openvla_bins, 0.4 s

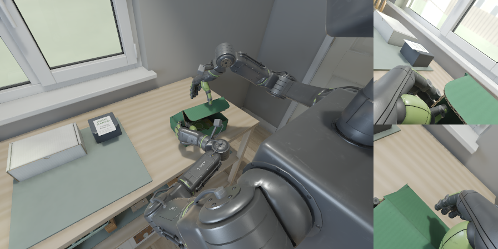R 63 -113 768, 7 81 58, -68 -39 62, 90, tips 15 -6 124, 21 99 126, 4 99 125, -12 100 122, -28 100 105. L -16 -3 787, -22 -45 87, 97 -2 24, 0, tips 21 -43 123, 21 -58 126, 4 -55 127, -13 -56 121, -21 -51 109. Base. Camera 1425, 2 -73 -68

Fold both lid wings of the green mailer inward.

134 154 145 130 133 135 207 128 133 128 128 122 128 128 123 128 128 123 128 129 124 130 128 128 128 128 128 128 0 131 109 113 127 139 122 128 135 124 129 131 127 125 128 127 128 128 128
